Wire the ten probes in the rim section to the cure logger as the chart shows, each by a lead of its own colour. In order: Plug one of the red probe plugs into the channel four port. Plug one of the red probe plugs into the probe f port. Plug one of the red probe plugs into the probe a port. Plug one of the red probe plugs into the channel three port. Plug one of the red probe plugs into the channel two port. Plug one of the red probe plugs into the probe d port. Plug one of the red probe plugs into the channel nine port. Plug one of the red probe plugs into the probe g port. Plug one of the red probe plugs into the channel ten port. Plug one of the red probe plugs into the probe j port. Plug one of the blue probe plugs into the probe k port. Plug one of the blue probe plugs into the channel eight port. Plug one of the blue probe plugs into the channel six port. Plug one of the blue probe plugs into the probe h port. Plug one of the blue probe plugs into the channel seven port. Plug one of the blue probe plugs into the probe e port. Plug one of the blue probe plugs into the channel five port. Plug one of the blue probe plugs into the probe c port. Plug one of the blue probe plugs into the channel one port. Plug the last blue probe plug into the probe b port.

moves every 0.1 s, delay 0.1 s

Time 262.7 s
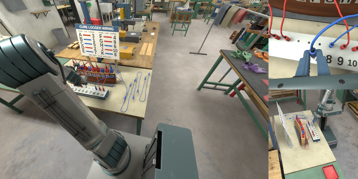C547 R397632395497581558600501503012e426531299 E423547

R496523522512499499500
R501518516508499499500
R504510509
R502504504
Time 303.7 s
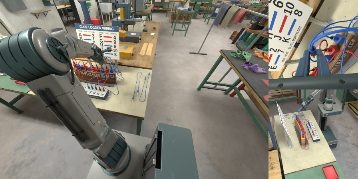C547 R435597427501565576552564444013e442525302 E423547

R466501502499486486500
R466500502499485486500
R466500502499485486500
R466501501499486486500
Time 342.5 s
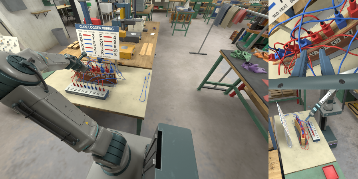C547 R406610420502567574575548455023e421534298 E423547

R539499497501514513500
R539499497501514513500
R540499497501515513500
R539500497501515513500
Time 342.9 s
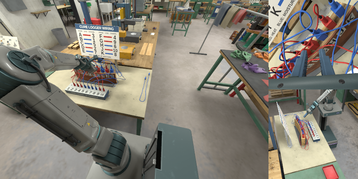C547 R423610419505566575553562442023e427530297 E423547

R539499497501514512500
R540499497501514513503
R540499497501515513500
R540499497501515513500
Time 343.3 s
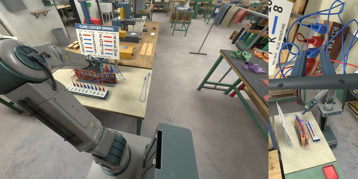C547 R439610417508566574527570434026e434527298 E423547

R539499497501514513500
R540499497501514513500
R540499497501515513500
R539500498501515513500
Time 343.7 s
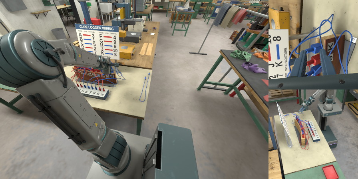C547 R456610416511567573499574433026e444523299 E423547

R540501500501514513500
R541502504501514513500
R540504507501515513500
R537506511501515513500
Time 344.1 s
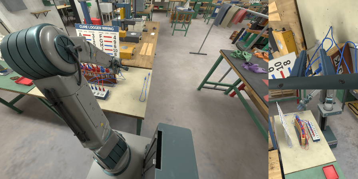C547 R473610417513568572471572437026e454522303 E423547

R536507514501514513500
R536508517501514513503
R535509519501514513500
R533510521502515513500
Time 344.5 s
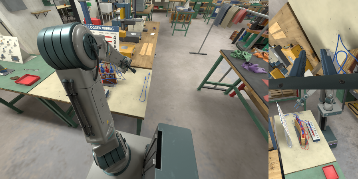C547 R488613423515570570445565447029e464524312 E423547

R533511522502515513500
R532511522501514513500
R532510522501514513500e517513526
R532510522501514513500
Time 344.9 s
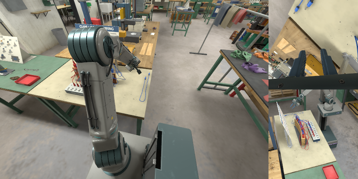C547 R502618433516572568424553462029e470529324 E423547

R532510522502514513500
R531513522502514513500
R530516521502515513500
R528521519501515513500
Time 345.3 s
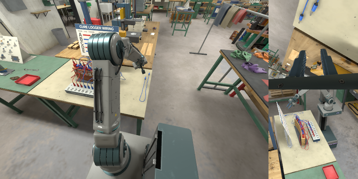C547 R515623442516574566409537481029e476537335 E423547

R523526516501514513500
R519531512502514513500
R514535508502515513500
R509537505501514512500
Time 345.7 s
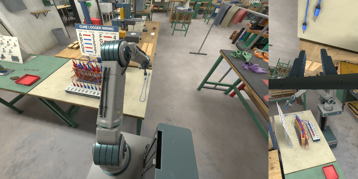C547 R525635448515576564402518502029e481546345 E423547

R503537502501513511500
R501533500501511510500
R501528499501508507500
R500519499501505504500
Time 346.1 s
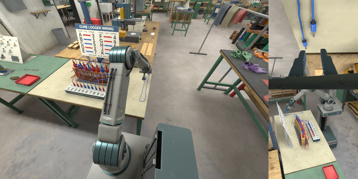C547 R527650449514577562402502520029e486553350 E423547

R500509499
hold
hold
hold
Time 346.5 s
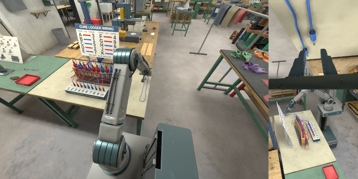C547 R526653449514577562403500522029e487554351 E423547

hold
R500500500
R500501500
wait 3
R500508501
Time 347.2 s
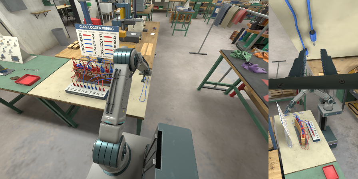C547 R526654449514577562403500522029e488554351 E423547

R500515501500499500500
R500520501
R500518500
R499515500
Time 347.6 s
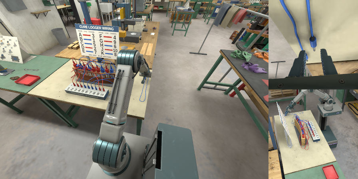C547 R526660450514577562402500522029e493558352 E423547

R499512500
R500506500
hold
hold
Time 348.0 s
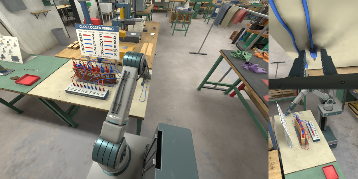C547 R526664450514577562402500522029e497559352 E423547

R500500500500500500472
hold
hold
hold
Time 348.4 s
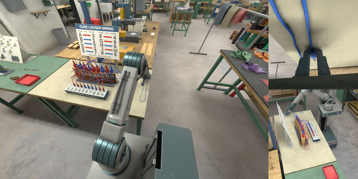C547 R526664450514577562402500522013e497559352 E423547

hold
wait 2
R500489500500499498500
R500476500500498496500
R499463500500496491500
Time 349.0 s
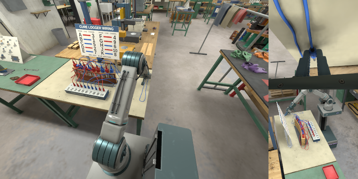C547 R526659450515576563402503520013e493557351 E423547

R499458499499495485500
R499456499499494482500
R497456499498494482500
R494458495498494482500
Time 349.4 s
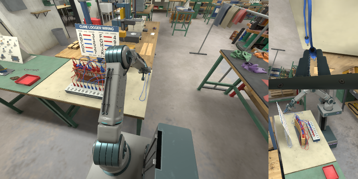C547 R526641449527573563404526512013e475549349 E423547

R488461490497494481500
R482468482496494481500
R476476476496494481500
R472485472496494481500
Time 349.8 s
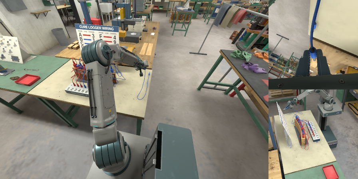C547 R519627443540567563414551501013e456544341 E423547

R470493469495494482500
R469497468494493482500
R469499468493493482500
R469500467493494482500
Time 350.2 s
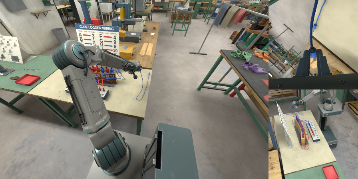C547 R506625429550560563430570488013e436542331 E423547

R468500468492494482500
R468499467492493483500
R468499467492493483500
R468499467491493483500
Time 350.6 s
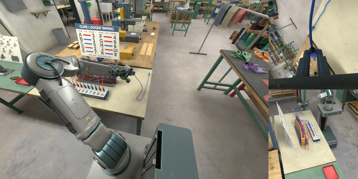C547 R492624416557553562451583474013e412550318 E423547

R467500468491492483500
R466500469490492484500
R464500472490492485500
R459500477490492485500e464538455
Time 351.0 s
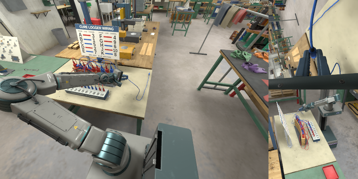C547 R478624403561548563475587458013e393563300 E423547

R457501483490491486500e470538457
R456501489490491486500e476537462
R454502495489490487500e482533467
R453502500489490487500e487527472
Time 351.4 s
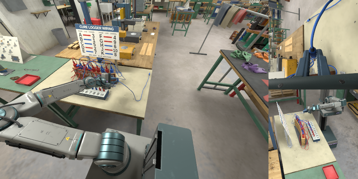C547 R459625397562545564500582443013e383578283 E423547

R453502502489489488500
R453502504489489488500
R454502504489488489500
R453502503489487489500
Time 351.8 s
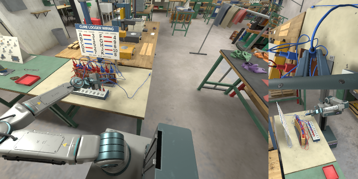C547 R439625398559544567524570433013e380585275 E423547

R454502503489487490500
R454502503490487490500
R454502504490486491500
R454501503490485491500
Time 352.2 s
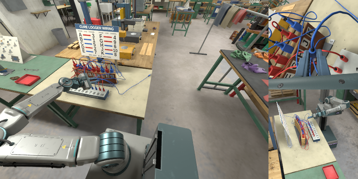C547 R419626399553546571547554430013e381584271 E423547

R455501503490485492500
R455501503491485492500
R456501503491485492500
R456501502492484492500
